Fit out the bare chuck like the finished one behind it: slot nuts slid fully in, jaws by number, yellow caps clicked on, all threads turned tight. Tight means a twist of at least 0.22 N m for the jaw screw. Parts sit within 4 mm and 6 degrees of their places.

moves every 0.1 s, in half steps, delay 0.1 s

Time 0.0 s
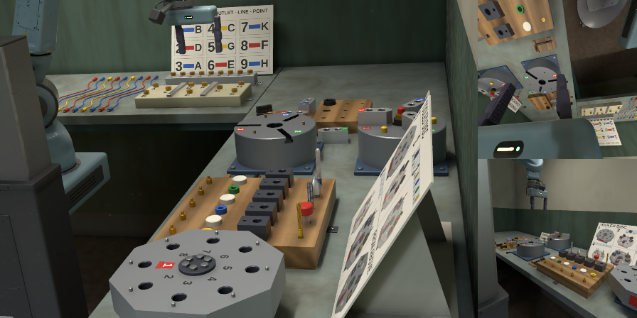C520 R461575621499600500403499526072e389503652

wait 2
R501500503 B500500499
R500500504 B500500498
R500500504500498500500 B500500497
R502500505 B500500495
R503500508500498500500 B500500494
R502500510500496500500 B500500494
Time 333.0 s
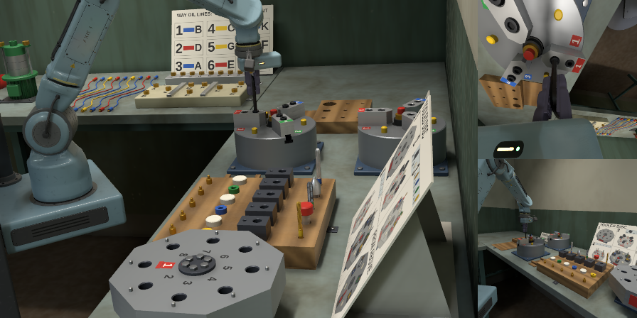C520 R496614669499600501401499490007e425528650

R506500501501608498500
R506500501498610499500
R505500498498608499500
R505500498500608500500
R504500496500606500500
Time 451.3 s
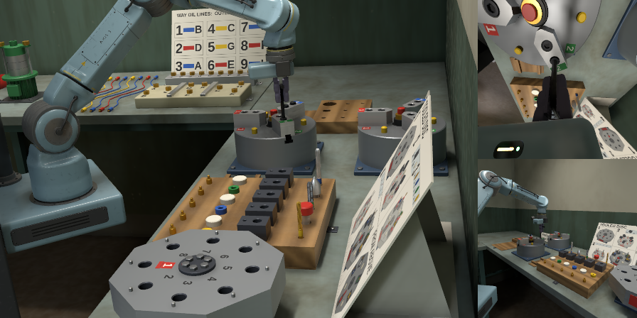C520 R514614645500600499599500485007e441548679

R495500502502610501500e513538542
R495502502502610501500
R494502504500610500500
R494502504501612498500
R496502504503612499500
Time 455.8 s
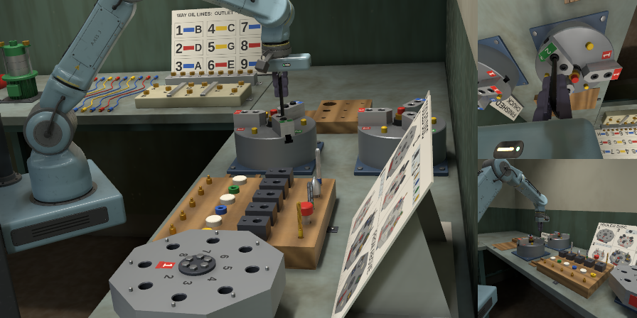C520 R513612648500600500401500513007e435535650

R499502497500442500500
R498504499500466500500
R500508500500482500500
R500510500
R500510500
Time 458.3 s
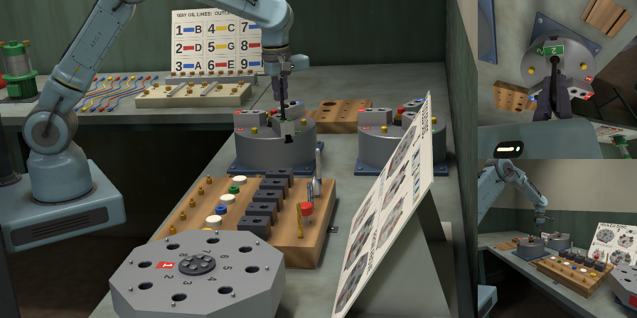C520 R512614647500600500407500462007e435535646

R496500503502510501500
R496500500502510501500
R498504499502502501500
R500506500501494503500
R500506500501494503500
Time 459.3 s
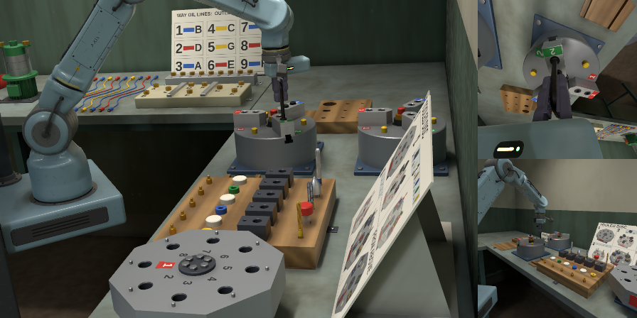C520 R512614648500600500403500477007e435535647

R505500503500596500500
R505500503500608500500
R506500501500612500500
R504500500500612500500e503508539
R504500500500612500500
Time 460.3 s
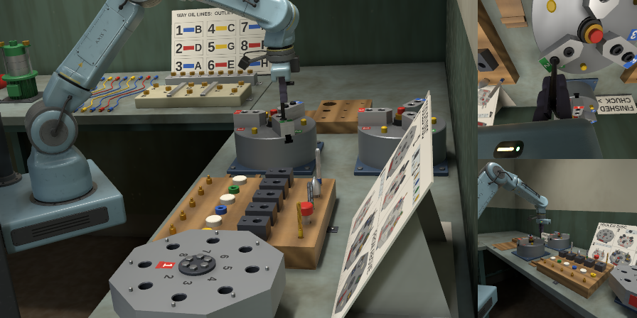C520 R515614647501600500531500595007e438540665

R500500496501612503500e509520540
R497500496501614503500
R497500496502612501500
R496500498502612501500
R496500498502612501500
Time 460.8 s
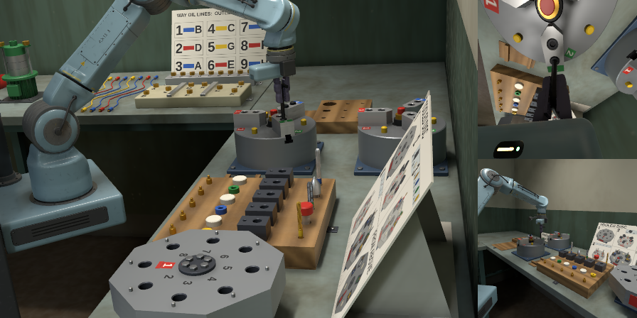C520 R515614645500600499598500518007e440545675

R494500499502614501500e511532541
R494502499503614499500
R495502502502612501500
R495502502502610501500
R496502504503614499500
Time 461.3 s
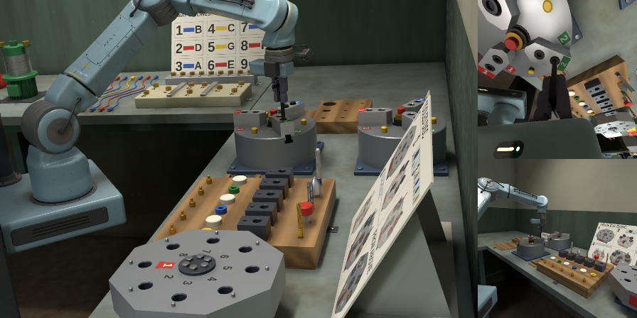C520 R514614645499600499570500429007e442552684

R496502504501612498500
R497502505501610498500e516552539
R497502505501614498500
R499502506501614498500
R499502506501612498500
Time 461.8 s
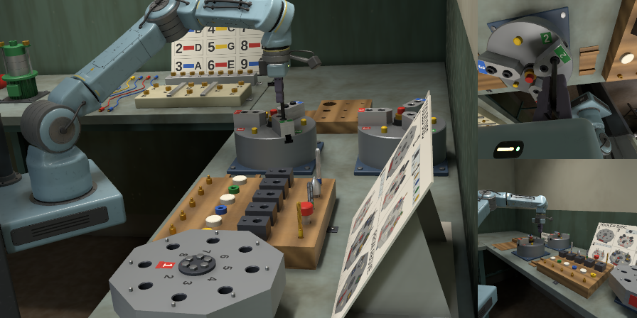C520 R512614646499600500470499405007e446565694

R501504507501608498500
R502504505501604498500
R502504505500582500500
R503502504502560501500e519546503
R502494501
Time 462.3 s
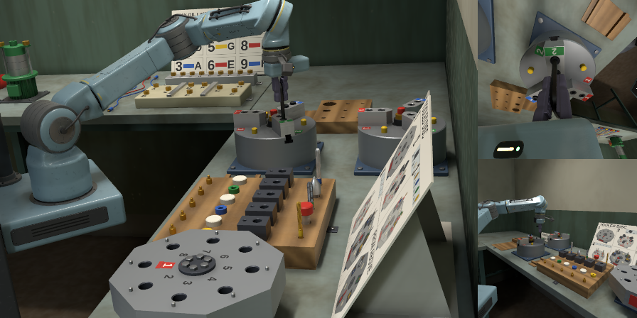C520 R513614648500600500405500469007e452582699

R500486500501498498500e504504497
R500486500501474498500
R500494496500452500500
R499496493500426500500
R496498494500406500500
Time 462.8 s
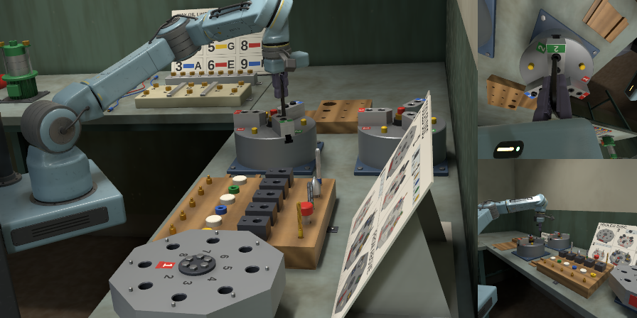C520 R513612647500600500415500447007e451580699

R498500495500394500500
R501500494500392500500
R503498495500390500500
R502498496500388500500
R504498497500388500500
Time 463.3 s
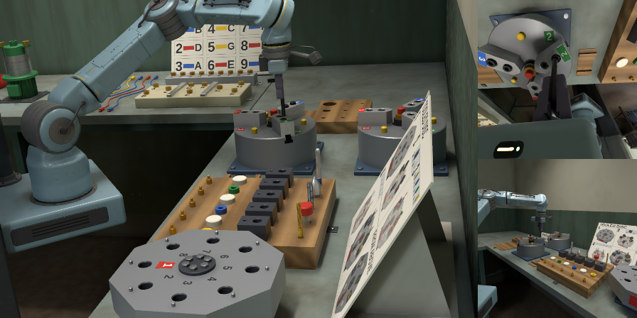C520 R513612646500600500512500401007e445561692

R504498496500390500500
R505500498500388500500
R504498500500388500500
R506498501500388500500
R504498500500390500500
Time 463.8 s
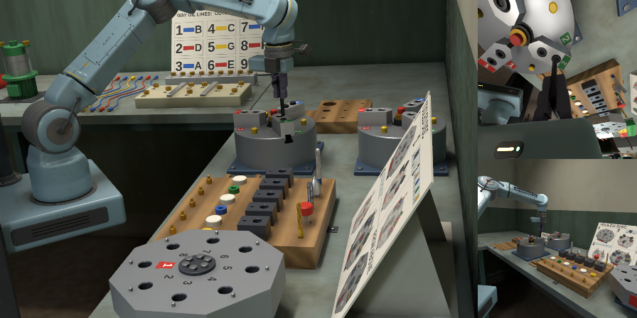C520 R514612646499600500588501452007e442551683

R503500504498390499500
R503500504498388499500e489476468
R503498504500390500500
R503500504500390500500
R500498504500390500500
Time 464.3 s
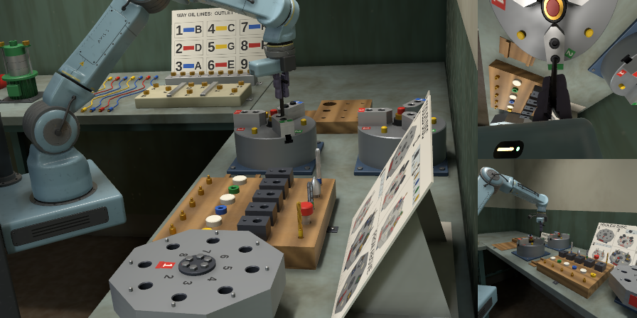C520 R515612646500600500585500553007e439543672

R499500506500390500500
R499500506498390499500
R497498505498388499500
R496498504500388500500e494488472
R496500503500390500500
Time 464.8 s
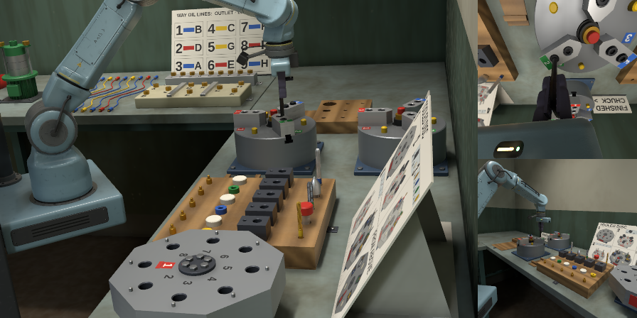C520 R515612648500600499496501600007e437538662

R495500502500388500500
R493500501500388500500
R496498500500390500500
R496500500498390499500
R495500497500394500500
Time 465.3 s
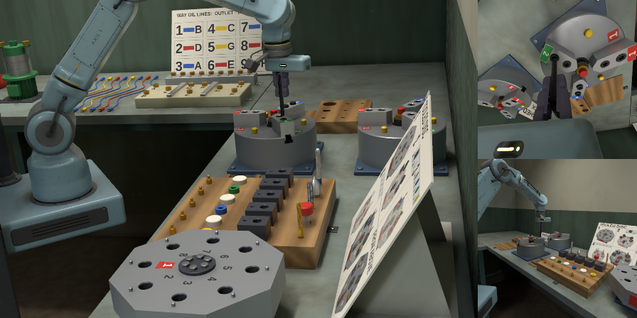C520 R513612648500600500411500545007e435535654

R495498497500398500500
R497500496500416500500
R498500499500440500500
R500504500500464500500
R500510500500484500500
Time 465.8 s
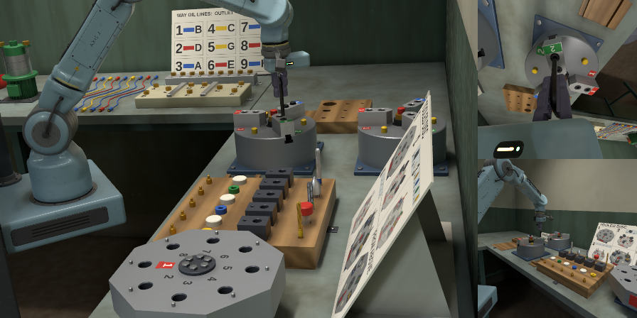C520 R512612648500600500404500470007e435534647

R500512500500494500500
R500510500
R500508500500504500500
R500506500500506500500
R500506500
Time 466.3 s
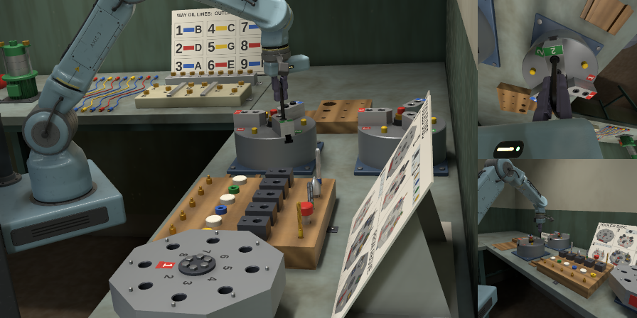C520 R512614648500600500405500468007e435535646

hold
hold
R502500501502524501500
R501500503502550501500
R503500504500576500500e501502530
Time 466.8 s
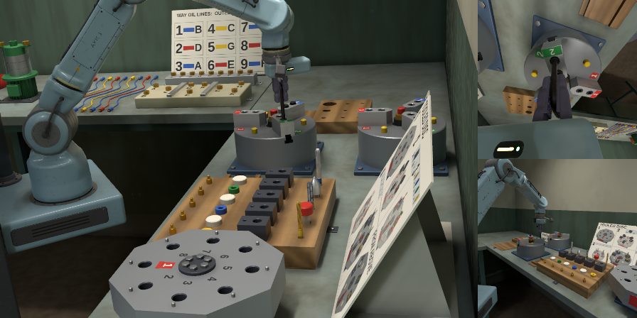C520 R513615648500600501401500486007e436535648

R504500504500600500500
R505500503500610500500
R505500503500610500500
R504500500500610500500
R504500500500610500500
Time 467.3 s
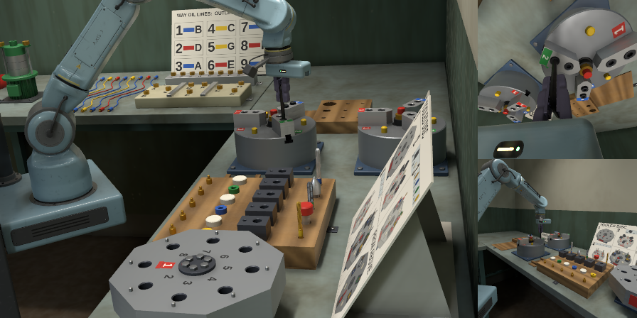C520 R514615648501600500427501569007e436536655

R504500497502614501500
R504500497502616501500e507514539
R502500496502614501500
R502500496499618502500
R500500496501616503500
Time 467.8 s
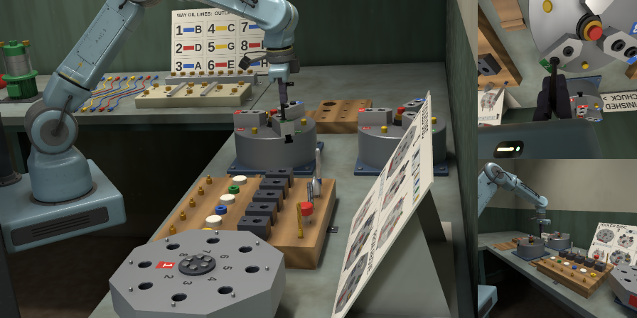C520 R515615647501600499539500592007e438540666

R499500497502614501500
R497500496502616501500
R497500496502618501500e511528541
R496500498504616502500
R496500500502616501500
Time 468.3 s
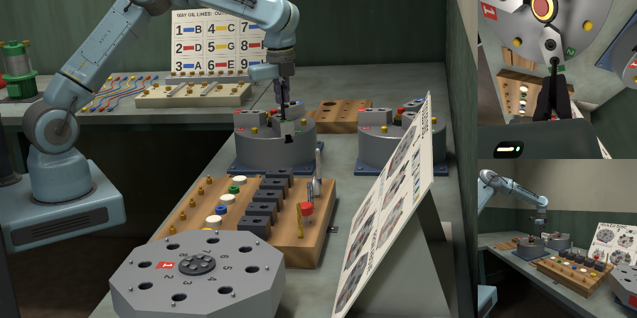C520 R515615645500600499599500517007e440545675

R494502499502616501500
R493502501503616499500e513536542
R495502502503602499500
R496502503502584501500
R498502504502564501500
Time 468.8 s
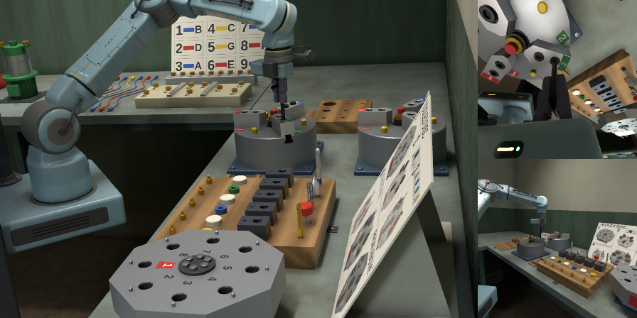C520 R513615645499600499561500420007e443555687

R498502504503554499500
R498502504503546499500
R498502504503544499500
R498502504503542499500
R498502504503538499500
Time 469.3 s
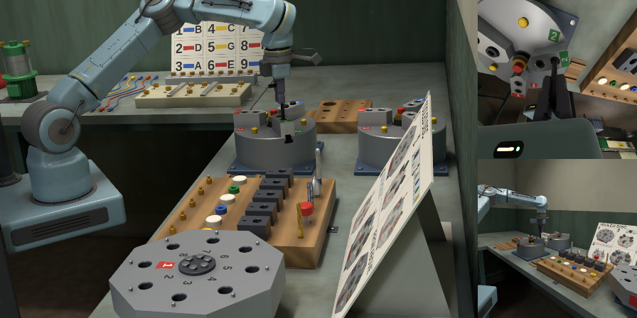C520 R513614645499600499522500403007e444560690

R501502503502534501500
R501502503502532501500
R501502503501532498500
R498502504501534498500e506520514
R501502503503534499500
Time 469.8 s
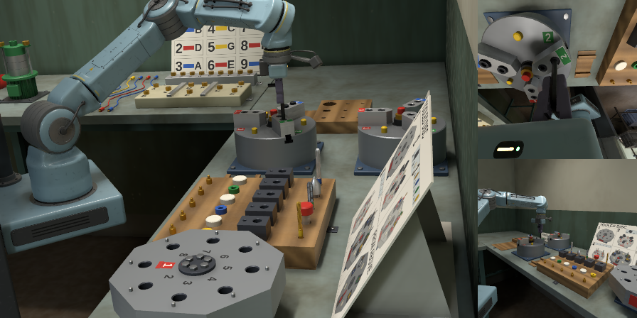C520 R512614646499600499489499401007e446564693

R501502503503532499500
R501502503501534498500
R501502503501534498500
R501502503503534499500
R501502503503532499500
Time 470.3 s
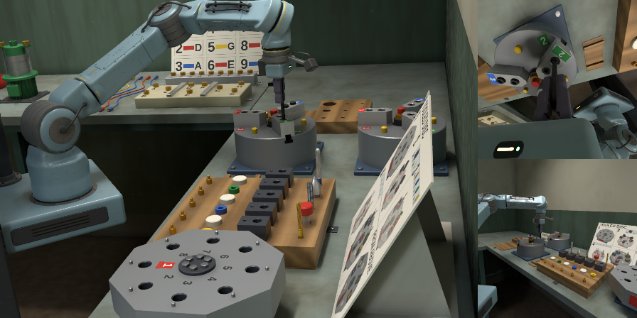C520 R512614646499600500457499410007e447569696

R501502503500532500500
R501502503500532500500
R501502503503532499500
R501502503503534499500
R501502503501534498500
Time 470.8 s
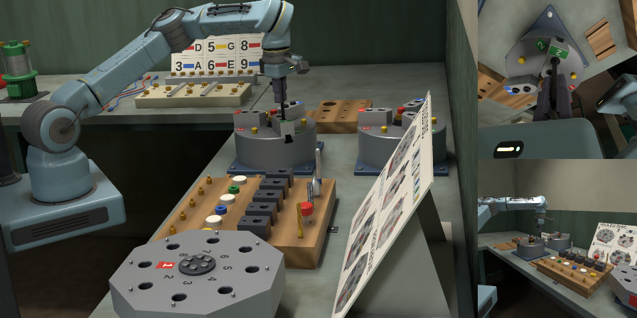C520 R512614647500600500429500429007e449574698

R500500500500498500500
hold
hold
hold
hold
R500500500502510501500
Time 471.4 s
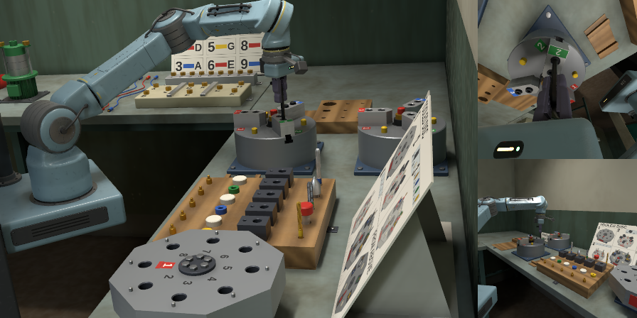C520 R512614647500600500430499429007e449574698

R500500500503522499500
R500500500503518499500
hold
hold
R500500500500490500500
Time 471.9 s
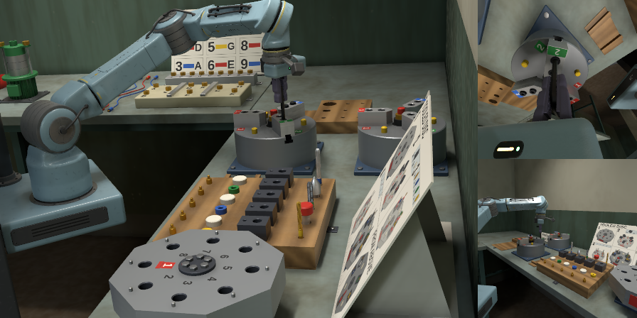C520 R512614647500600501423501436008e450575698

R500500500500482500500
R500492500500486500500
R500482500500490500500
R501476503500476500500
R501474503500452500500
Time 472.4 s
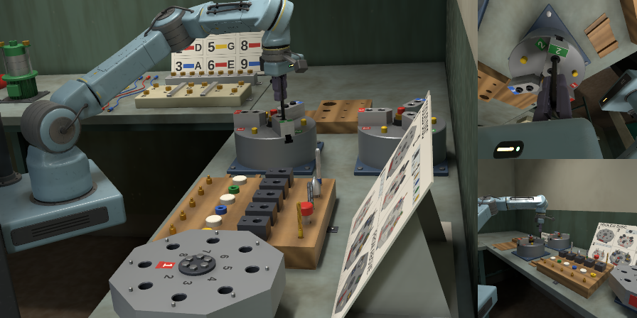C520 R512612647500600501432500427007e448571696

R501472507501422498500
R501474512501402498500
R504484518498390499500
R507494521498384499500
R509498527500382500500e481460475
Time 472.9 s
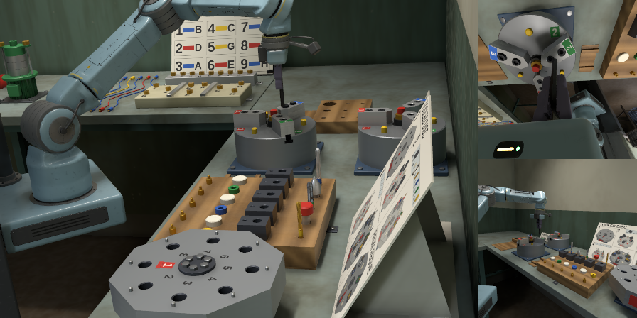C520 R513607649499600500499500400007e443558691

R508498529500384500500e485466477
R508498533500384500500e486468475
R509498536500384500500
R508498538500382500500
R508498538501386498500
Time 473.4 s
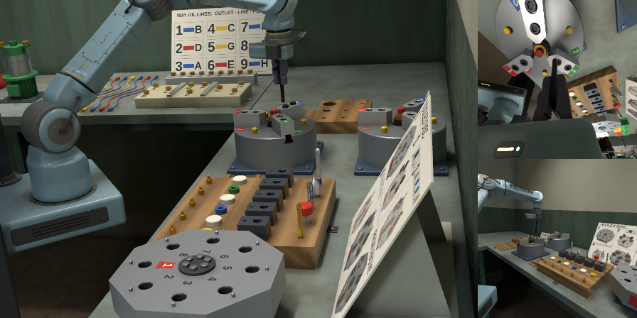C520 R515606658499600500590500456007e438548684

R508500538501384498500
R506500537500384500500
R504498536498384499500
R504498533498384499500e497490483
R501500530500382500500e500492482
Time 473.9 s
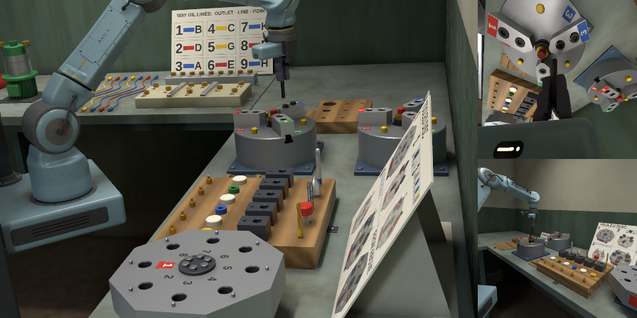C520 R517606668500600500580500560007e436543677

R501500525500382500500
R498498517501384498500
R496498512501382498500
R496500507498384499500
R496500503498388499500
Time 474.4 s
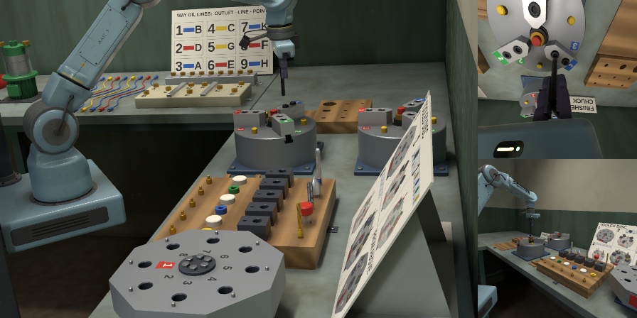C520 R517606674500600501481499598007e436540670

R495500502500388500500
R494500499501388498500
R495498497501390498500
R495500497500392500500
R495500497500394500500
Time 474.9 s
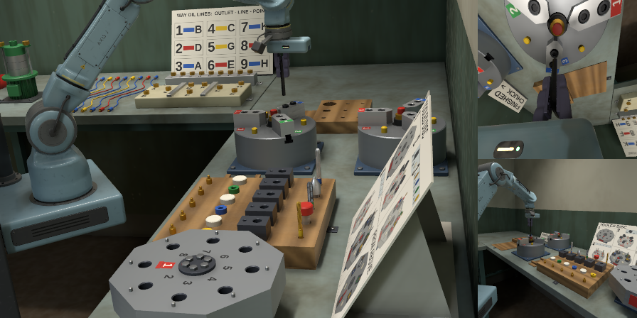C520 R516606674501600501405500531007e436538662

R497500496501394498500e501496480
R498500495499394497500
R498500495498394499500
R498498495500404500500
R502498496500422500500
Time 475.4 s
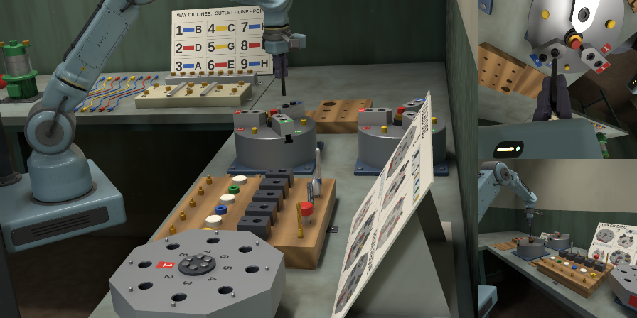C520 R515606673500600501430500428007e437537654

R501500498500450500500
R501500498500476500500
R500500500500494500500
hold
hold
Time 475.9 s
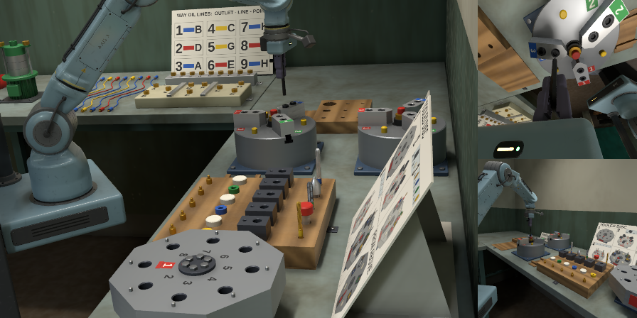C520 R515606673500600501456501410007e438537653

hold
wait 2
R500512500500504500500
R501526498500506500500
R501528498500506500500
R498524499
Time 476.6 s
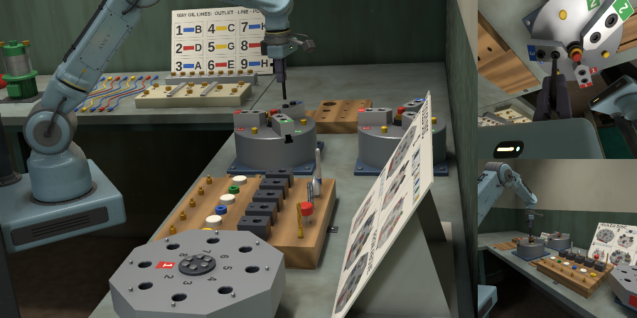C520 R515610673500600501454501411007e438538653

R500516500
R500512500
R500508500500506500500
R499504502500516500500
R499506502499522502500
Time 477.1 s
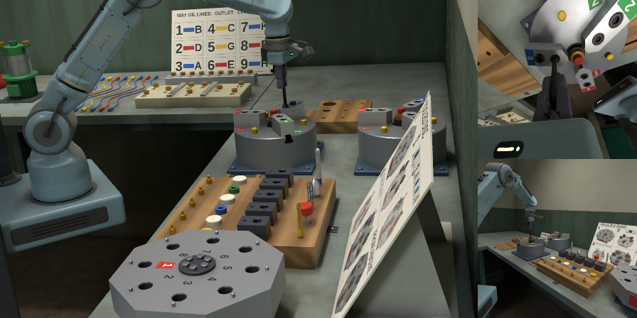C520 R515613673500600501450501413007e439538653

R499506502499520502500
R500502500500506500500
R498502499500490500500
hold
R500500500500496500500
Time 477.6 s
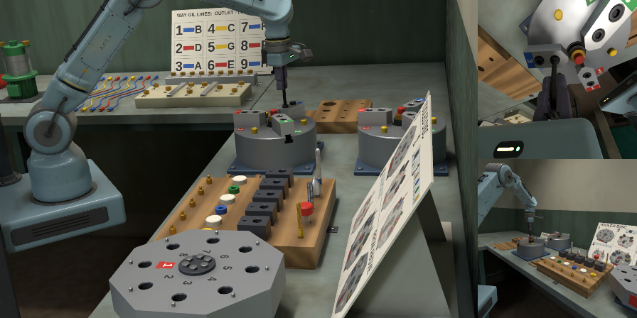C520 R515614673500600501445500416007e439538654

hold
hold
R500500500502522501500
R501498503502548501500
R501498503500574500500
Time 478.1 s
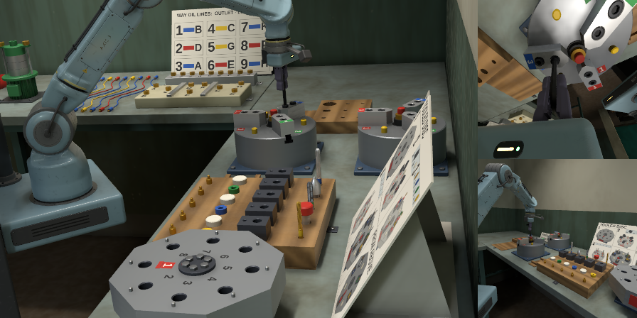C520 R515614673500600501436501423007e439538654

R500500504500592500500
R502500505500604500500
R503500504500606500500
R505500503499608502500
R504500502499610502500e497508537
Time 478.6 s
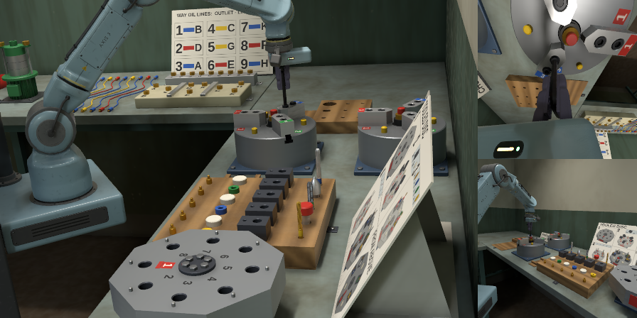C520 R516614674501600501400501503007e438539660

R504500500500612500500
R504500500498612499500
R505500498499612502500
R505500498499612502500
R504500496499612502500
